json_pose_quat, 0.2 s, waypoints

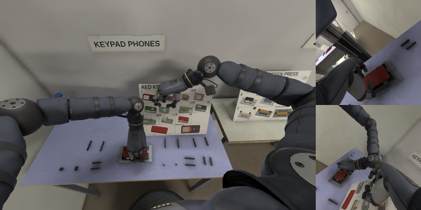R 425 -151 223, -2 26 -96, 29 93 25, 10, tips 17 30 107, 18 65 107, 7 44 74, -10 40 66, -21 39 60. L 359 2 48, 0 0 -100, 96 -29 0, 20, tips 17 -23 106, 17 -72 108, 6 -44 74, -10 -41 65, -21 -39 59. Base. Head -19 49. Camera 125 -26 607, 62 -21 -75, -32 -95 0
{"right": {"position": [0.425, -0.151, 0.223], "rotation": [0.030, -0.144, -0.981, -0.130], "gripper": 0.010, "thumb": [0.017, 0.030, 0.107], "index": [0.018, 0.065, 0.107], "middle": [0.007, 0.044, 0.074], "ring": [-0.010, 0.040, 0.066], "little": [-0.021, 0.039, 0.060]}, "left": {"position": [0.359, 0.002, 0.048], "rotation": [0.001, 0.805, 0.594, 0.000], "gripper": 0.020, "thumb": [0.017, -0.023, 0.106], "index": [0.017, -0.072, 0.108], "middle": [0.006, -0.044, 0.074], "ring": [-0.010, -0.041, 0.065], "little": [-0.021, -0.039, 0.059]}, "base": [0.000, 0.000, 0.000], "head": [-0.330, 0.851]}

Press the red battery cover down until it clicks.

{"right": {"ring": [-0.010, 0.041, 0.065]}, "left": {"position": [0.359, 0.003, 0.051], "gripper": 0.027, "thumb": [0.016, -0.015, 0.108], "index": [0.016, -0.079, 0.109]}, "head": [-0.328, 0.850]}
